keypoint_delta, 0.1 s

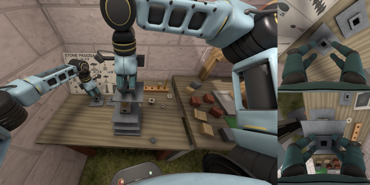R -36 242 252, 0 100 0, 6 0 100, 37, tips 18 -26 130, 19 27 131, -19 27 131, -19 -27 131. L -302 476 416, 0 100 0, 77 0 -64, 36, tips 19 26 131, 19 -26 131, -19 -26 131, -19 26 131. Base. Camera 1253, 0 74 68, 100 0 0

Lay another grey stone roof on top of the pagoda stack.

R475512496499501517496500488t500522492i500466485m500466485r500532486 L500500500503500497496500503t500500500r500500500 B500500500
